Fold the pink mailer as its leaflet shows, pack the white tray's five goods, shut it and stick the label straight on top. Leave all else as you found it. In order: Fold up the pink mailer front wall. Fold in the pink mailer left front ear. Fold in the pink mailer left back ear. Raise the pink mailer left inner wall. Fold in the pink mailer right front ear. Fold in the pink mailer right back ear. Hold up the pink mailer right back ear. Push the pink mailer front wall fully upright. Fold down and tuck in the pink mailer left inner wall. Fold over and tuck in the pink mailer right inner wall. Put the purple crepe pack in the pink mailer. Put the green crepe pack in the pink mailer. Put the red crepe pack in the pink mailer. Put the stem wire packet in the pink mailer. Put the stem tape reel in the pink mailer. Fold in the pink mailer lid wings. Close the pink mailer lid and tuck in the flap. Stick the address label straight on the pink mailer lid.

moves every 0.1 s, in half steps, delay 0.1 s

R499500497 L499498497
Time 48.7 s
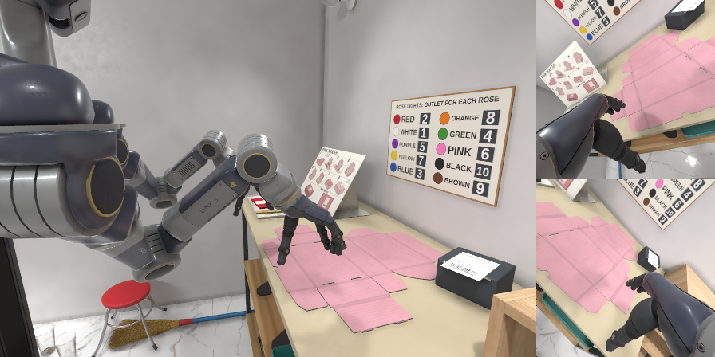C512 R518566377500600500589500545096t515488623i521606624m504606625r487607622l472604602e439563374 L487567450500600500410500455096t515512623i521394624m504394625r487393622l472396602e407557472

Lm500502500
Li498500500m500519499r500511501l500502501
Li496500500m500544485r500542494l502524507
Li495500500m501554462r502563467l506554496
Lm502539457r503549448l507560468
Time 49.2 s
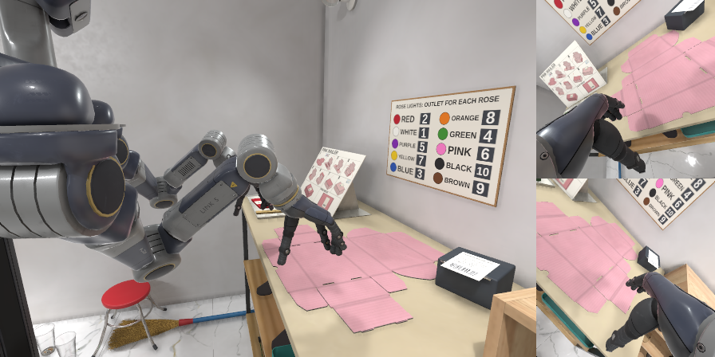C512 R518566377500600500589500545096t515488623i521606624m504606625r487607622l472604602e439563374 L487566450500600500410500455085t515512623i518395624m504429616r487425619l473412608e407557472

Li498500500m502516470l505537455
Lm501504488r501503481l501510466
Lm500501494l500500486
Lm500500496r500500498l500498495
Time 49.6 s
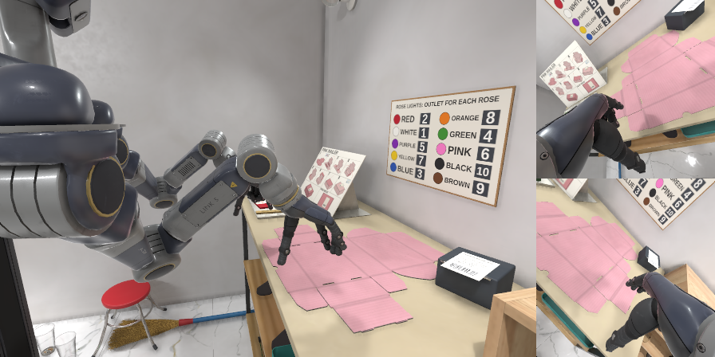C512 R518566377500600500589500545096t515488623i521606624m504606625r487607622l472604602e439563374 L487566450500600500410500455071t515512623i515395624m506456579r490460571l479462566e407557472

Rm500498500 Lm500500497r500499496l500499497
Ri498500500m500481499r500489501l500498501
Ri496500500m500456485r500458494l502476507 Lr500500498
Ri495500500m502446462r502437467l506446496 Lr500500499
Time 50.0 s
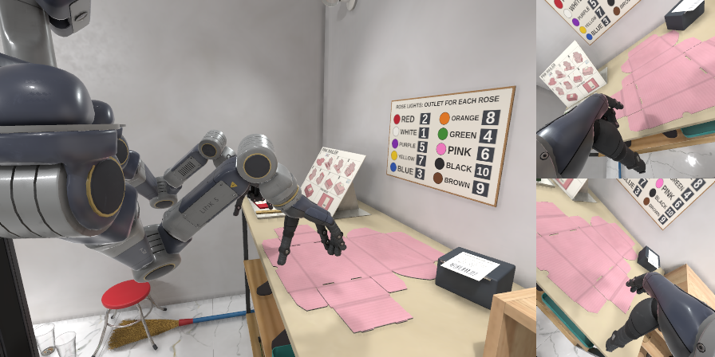C512 R518566377500600500589500545096t515488623i521606624m504600625r487604622l472604603e439563374 L487566450500600500410500455072t515512623i515394624m506456575r490460567l478461560e407557472

Rm502460457r503451448l507440468
Ri498500500m502484470l505463455
Rl501490466
Rm500499494
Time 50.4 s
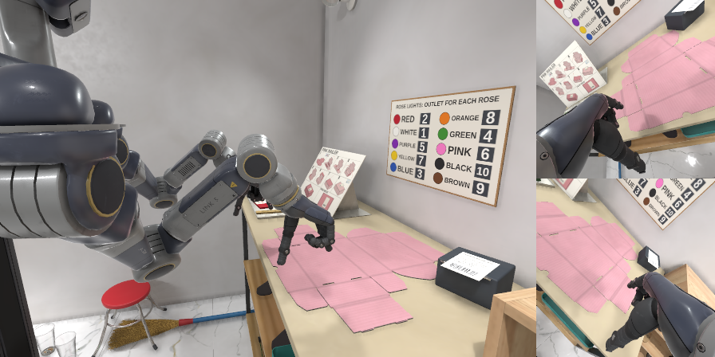C512 R518566377500600500589500545071t515488623i516605624m506544579r490540572l479537569e439563374 L487566450500600500410500455072t515512623i515394624m506456575r490460566l478461560e407557472

Rm500500496r500500498l500502495
R499492497m500500497r500501496l501501497 L499494497
R499478497e502480501 L499480497e502482501
R499464497r500500498e500464500 L499464497e500464500
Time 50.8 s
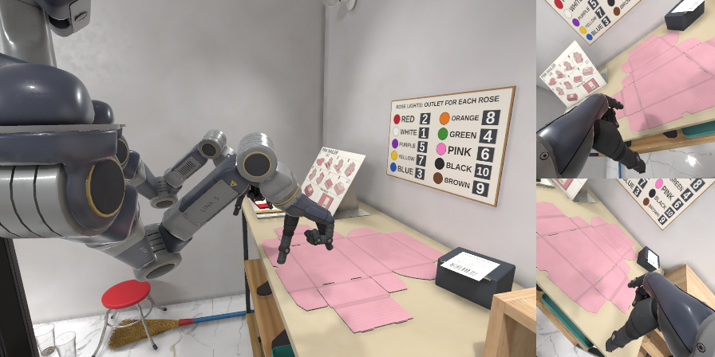C512 R518565377500600500589500545072t515488623i515606624m506544575r490540569l479539561e439563375 L487566450500600500410500455072t515512623i515394624m506456575r490460566l478461560e407557472

R497460498r500500499e497458498 L499456497e498458499
R497466498e498466496 L498464496e498464499
R499478497e501480498 L497478498e498478499
hold
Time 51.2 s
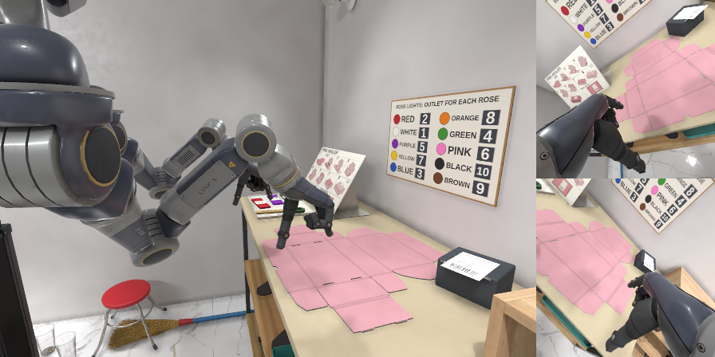C512 R518557377500600500589500545072t515488623i515606624m506544574r490540566l479539560e439555375 L487558450500600500410500455072t515512623i515394624m506456575r490460566l478461560e407549472

hold
hold
L499498497
Rt500501500i500499500 Lt500499500i500501500
R502496487500492500500t500509502i500492502 L494494501500508500500t500491502i500509502
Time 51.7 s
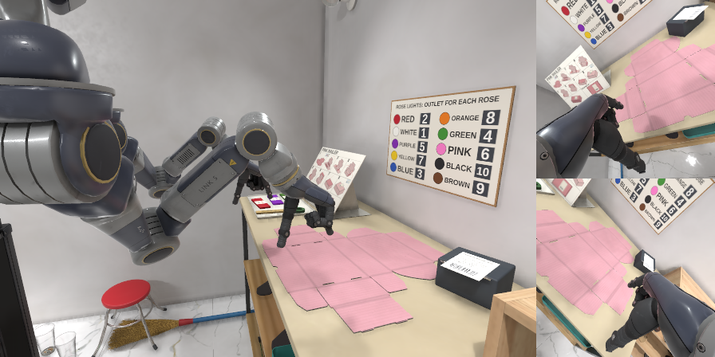C512 R518557377500600500589500545072t515488623i515606624m506544574r490540566l479539560e439554375 L487557450500600500410500455072t515512623i515394624m506456575r490460566l478461560e407548472

R508488469500478500500t500512501i500488501 L486486507500522500500t500488501i500512501
R513480451500464500500t500514499i500485496 L474478514501536498500t500486499i500515496
R517474434500452500500t500511495i500488493e598452526 L465472520501548498500t500489495i500512492
R518474433502450501500t500511489i501487483e602424534 L464470522500550500500t500489489i501513483
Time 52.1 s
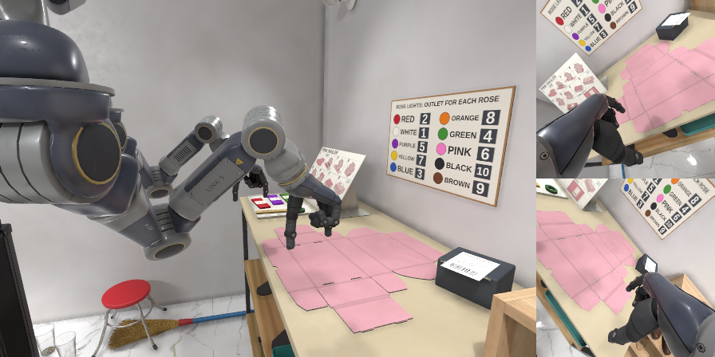C512 R519555373500600499584501554056t515498625i515594625m506544574r490540566l479539560e448552376 L485556451500600500406500466055t515502625i515406625m506456575r490460566l478461560e402548473

R518476440503454499500t501511485i500493490e585382546 L468474520500546500500t501489484i500505491
R515478445500458500500t500505491i500497493e572348543 L471476515500542500500t500495491i500503493
R514478442498456499500t500503494e577326522 L469476518500544500500t500497494
R517474434498450499500t499506499i500494498m500500498r500500498l500500499e586324492 L465472520500550500500t499494500i500507498m500500498r500500499l501500499
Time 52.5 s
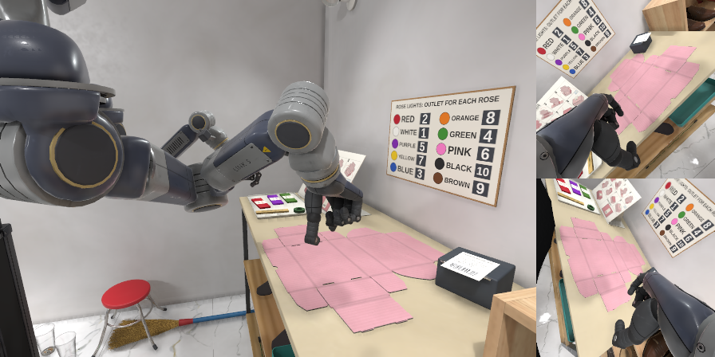C512 R524550358500600501557500582032t516514610i516579610m506544574r490540566l479539560e467528385 L477549456500600500400500504032t516486610i516420611m506456575r490460566l478461560e393547474

R516474439498450499500t500502497i500499498m501500500r500500499e579354468 L466474518500546500500t500498497i500501498m500500499r499500500l501500500
R513478451499460497500t500507499i501493497m500500499r500500499l500500499e555398464 L475478512500536500500t500493499i501507497m500500499r500500499l500500499
R508486469498476499500t500498498i500502499m500500501r500500501l500500501e532448473 L484488506502522501500t500502498i500498499m500500501r500500501l500500501
Rl500500501e512484489 L493494503l501500500
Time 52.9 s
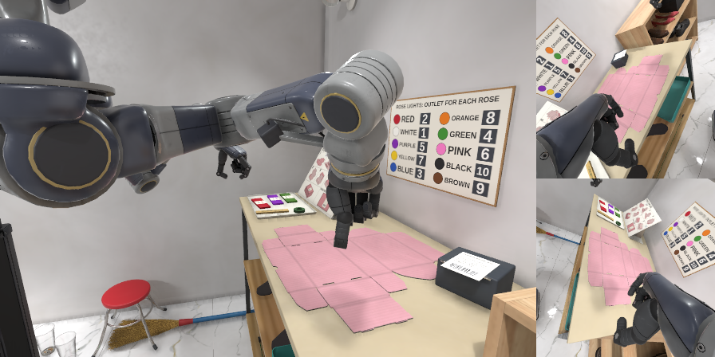C512 R527545346500600501527499596026t516518607i516575607m507544574r490540565l479539559e483497381 L470544461501600500407501536026t516482607i516425607m506456573r490460566l479461559e389544476

L497498501l501500500
Rt500499500 Lt500501500
hold
hold
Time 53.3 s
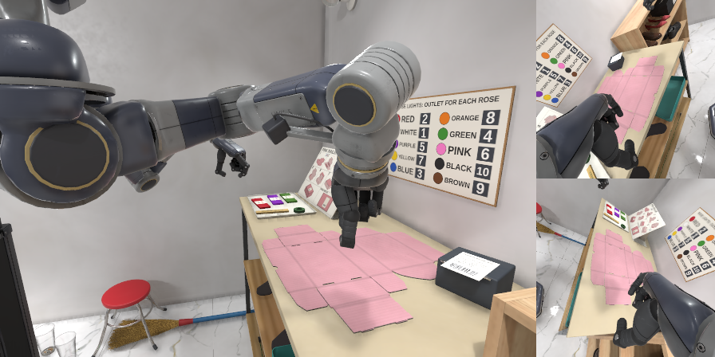C512 R528544345500600500523500597029t516516607i516578607m506544574r490540566l479539560e484495379 L470544461500600500408500540029t516484607i516423607m506456574r490460567l479461560e389543476

R499500494
L499498494
R498500496
R498500496 L499498494
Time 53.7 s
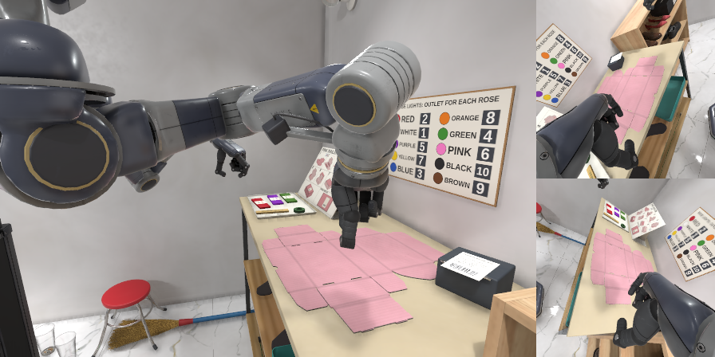C512 R528544345500600500523500597029t516516607i516578607m506544574r490540566l479539560e484495379 L470544461500600501408500540029t516484607i516423607m506456574r490460567l479461560e389543476

hold
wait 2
R499500494
R499500490499502497500
R502502482496506495500
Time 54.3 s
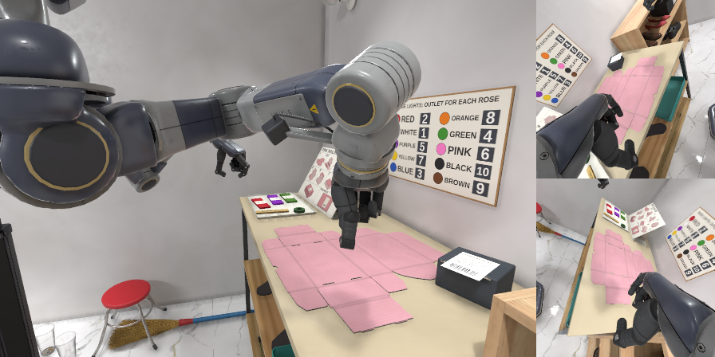C512 R528544345500600500523500597029t516516607i516578607m506544574r490540566l479539560e484495379 L470544461500600501408500540029t516484607i516423607m506456574r490460567l479461560e389543476

R504502476493508493500e506522499
R505502470491510492500e507532500
R505502463489512488500e507532497
R506500454487512484500e509542497
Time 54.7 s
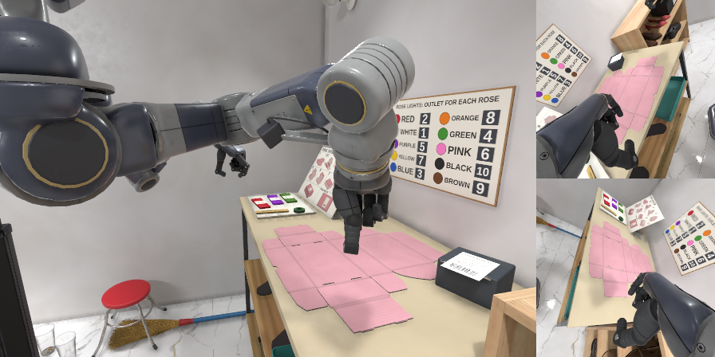C512 R529544341504600496527503596029t516516607i516578607m506544574r490540566l479539560e485499379 L470544461500600500408500540029t516484607i516423607m506456574r490460567l479461560e389543476

R507496449483512482500e509546497
R506494447480514480500e507554493
R506490444479514477500e508562491
R507480445475512472500e505564489
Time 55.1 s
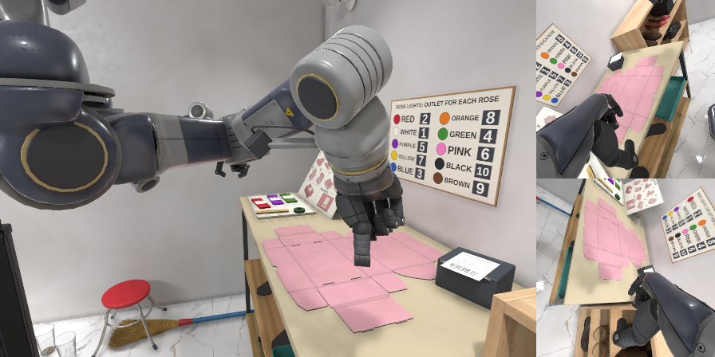C512 R531544331515597484537509592029t516516607i516578607m506544574r490540566l479539560e487509378 L470544461500600501408500540029t516484607i516423607m506456574r490460567l479461560e389543476

R511470450473508465500e500570488
R519456467474500456500e497574483
R529442493475490450500e490574486
R532430521478482447500e483570486
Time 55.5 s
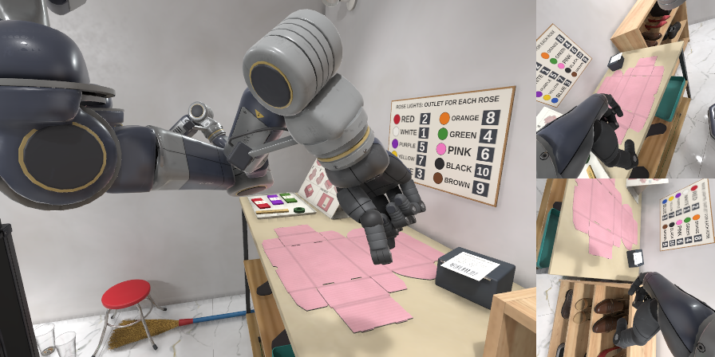C512 R535537319540584463547516587029t516516607i516578607m506544574r490540566l479539560e488524375 L470544461500600501408500540029t516484607i516423607m506456574r490460567l479461560e389543476

R530424549482474447500e480566487
R525420571486466448500e479562484
R517420588493464450500e481560478
R509426602500464457500e488562468
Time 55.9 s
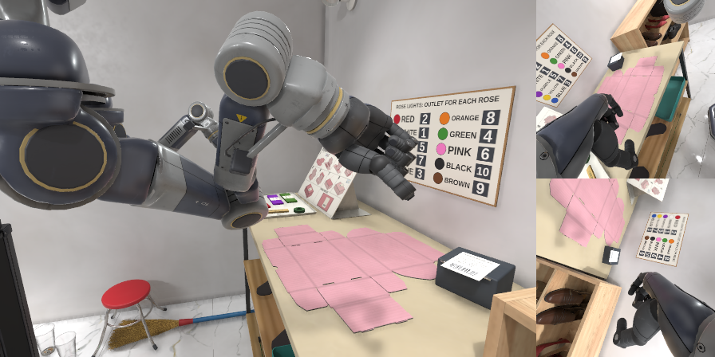C512 R543520328575556464536512592029t516516607i516578607m506544574r490540566l479539560e484538372 L470544461500600501408500540029t516484607i516423607m506456574r490460567l479461560e389543476

R508442608512468472500e499562454
R509468602523474491500e510554444
R510494590531480508500e512548441
R510516583532486521500e514544439
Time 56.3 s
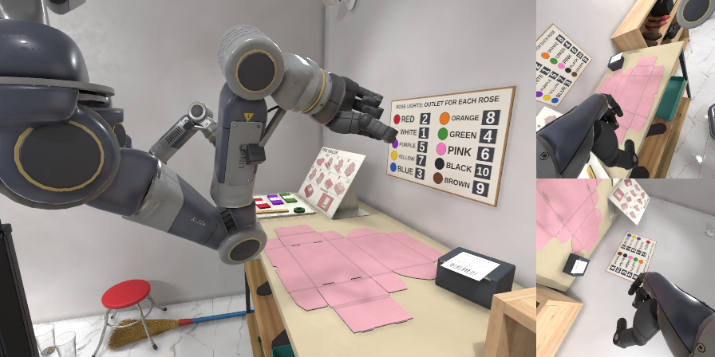C512 R545507349590539482518502598029t516516607i516578607m506544574r490540566l479539560e484550363 L470544461500600500408500540029t516484607i516423607m506456574r490460567l479461560e389543476

R504534582532488531500e510542437
R495550580533488541500e506540437
R487562578533488548500e501536436
R482570572530490553500e502534432
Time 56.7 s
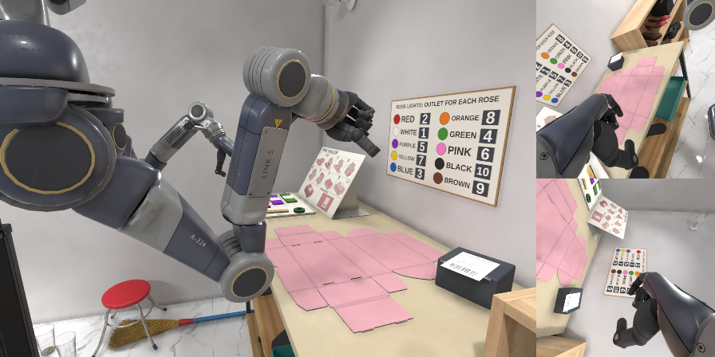C512 R546514371580560504510480597029t516516607i516578607m506544574r490540566l479539560e486559350 L470544461500600500408500540029t516484607i516423607m506456574r490460567l479461560e389543476

R478564555525492553500e511524426
R483540525517492540500e523510422
R493514496507492522500e535496422
R501500477501492510500e536486423
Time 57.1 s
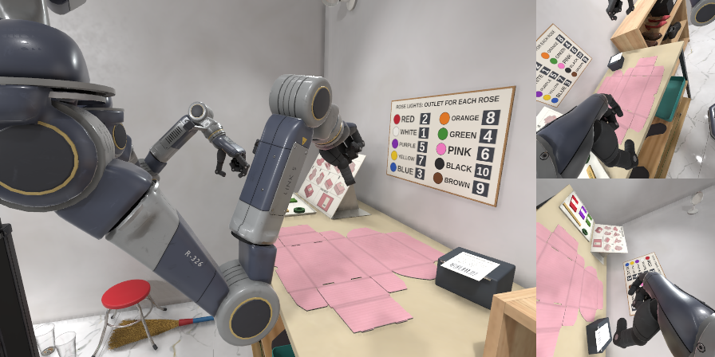C512 R541527384556580519513468594029t516516607i516578607m506544574r490540566l479539560e489564334 L470544461500600500408500540029t516484607i516423607m506456574r490460567l479461560e389543476

R502502468496492507500e532482423
R498510463492494509500e526482421
R498518460491496511500e520482419
R496524459490496512500e511482421
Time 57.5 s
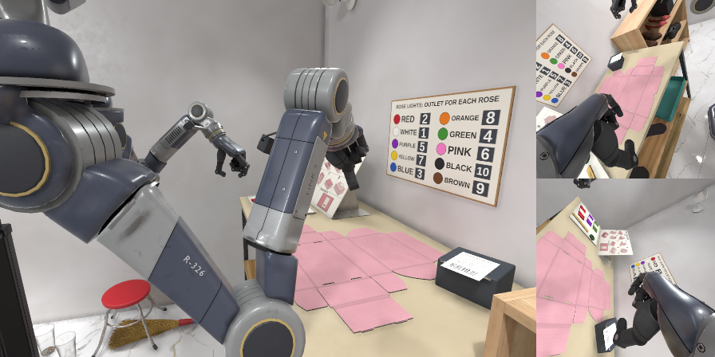C512 R540529379548585521510471595029t516516607i516578607m506544574r490540566l479539560e496560317 L470544461500600500408500540029t516484607i516423607m506456574r490460567l479461560e389543476

R494528455490498515500e506482422
R490532453491500518500e499482425
R489534452490500519500e492482428
R486536452490502519500e489480433
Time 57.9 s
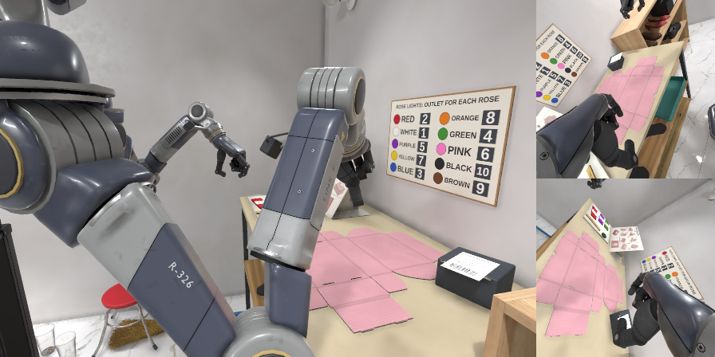C512 R539536369537592514511480597029t516516607i516578607m506544574r490540566l479539560e497557300 L470544461500600500408500540029t516484607i516423607m506456574r490460567l479461560e389543476

R485536454491504521500e486482438
R484534456493504522500e485484442
R484532456493504522500e482484447
R483530457494504520500e480486454
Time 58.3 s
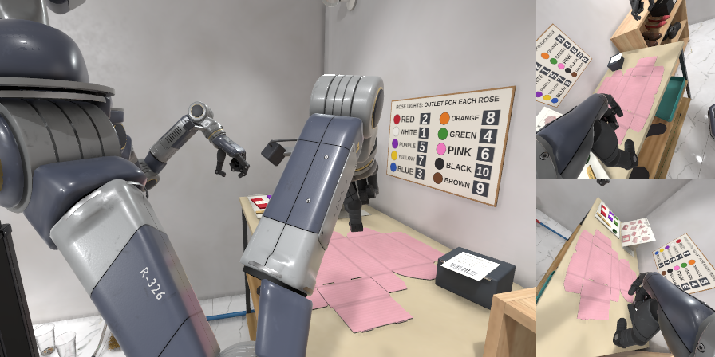C512 R535544359523597507515489598029t516516607i516578607m506544574r490540566l479539560e494553286 L470544461500600501408500540029t516484607i516423607m506456574r490460567l479461560e389543476

R482526462493504517500e481486456
R483524465495504516500e483488465
R484520470497504515500e484490470
R485518476498504513500e485490476
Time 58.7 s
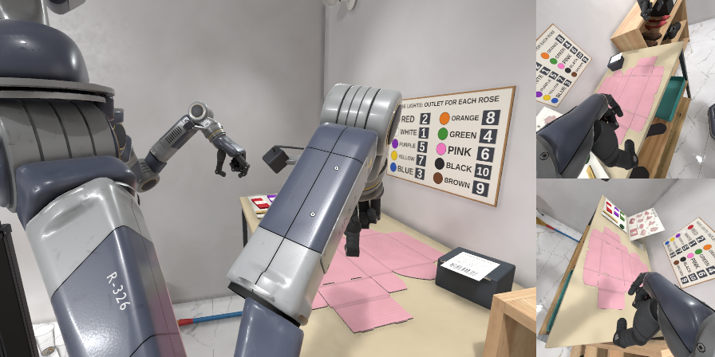C512 R532550351511599502519495598029t516516607i516578607m506544574r490540566l479539560e489550277 L470544461500600501408500540029t516484607i516423607m506456574r490460567l479461560e389543476

R487514480498504511500e489490481
R489510483497504508500e493492486
R493506488498502506500e495494489
R496502492
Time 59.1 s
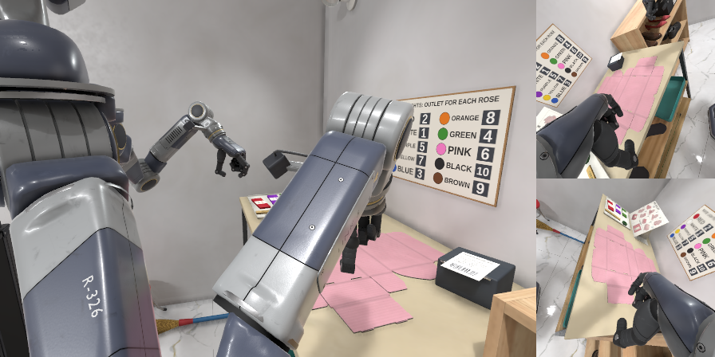C512 R528554346502600500523499597029t516516607i516578607m506544574r490540566l479539560e486549272 L470544461500600501408500540029t516484607i516423607m506456574r490460567l479461560e389543476

hold
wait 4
R497498501
hold
R497498501
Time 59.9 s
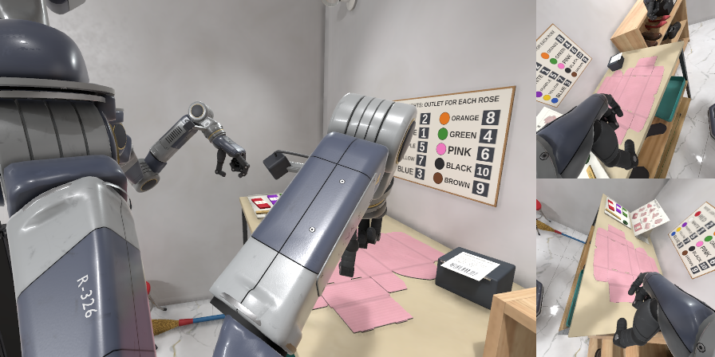C512 R528554345500600500523500597029t516516607i516578607m506544574r490540566l479539560e486549271 L470544461500600501408500540029t516484607i516423607m506456574r490460567l479461560e389543476

hold
hold
B500501499
B503507495
B508518488
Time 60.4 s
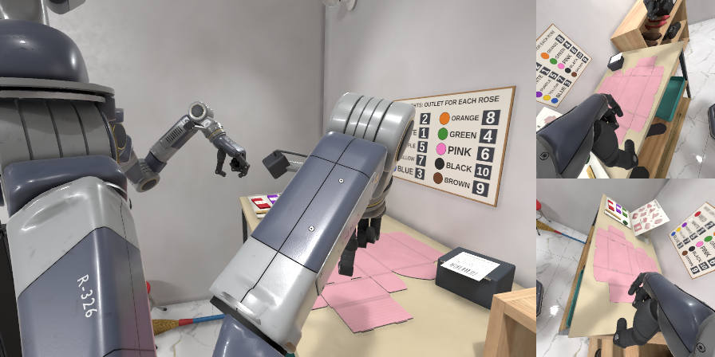C512 R528554345500600500523500597029t516516607i516578607m506544574r490540566l479539560e486549271 L470544461500600501408500540029t516484607i516423607m506456574r490460567l479461560e389543476

B514530481
B519540474
B522548468
B525554464
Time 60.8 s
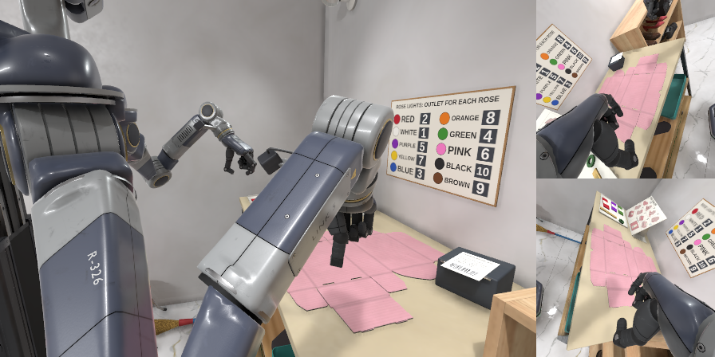C512 R527554353500600500529500596029t516516607i516578607m506544574r490540566l479539560e481548280 L476544472500600501411500546029t516484607i516423607m506456574r490460567l479461560e396543490

B526556463
B527556463
B525553464
B523548468
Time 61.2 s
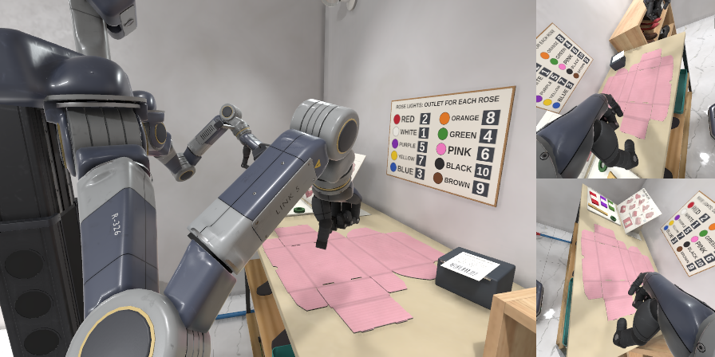C512 R525554364500600500539500592029t516516607i516578607m506544574r490540566l479539560e472548298 L487544488500600500416500554029t516484607i516423607m506456574r490460567l479461560e411543516

B519541473
L496496494500500500500 B514531479
B508520487
B503508495
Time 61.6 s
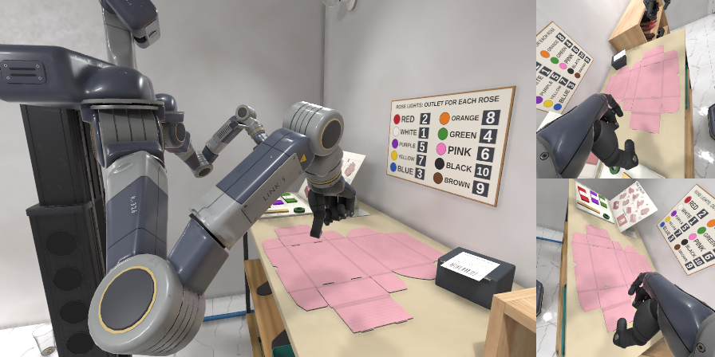C512 R526554375500600499547500588029t516516607i516578607m506544574r490540566l479539560e466549312 L499544501500600500421500562029t516484607i516423607m506456574r490460567l479461560e424543535

hold
hold
hold
hold
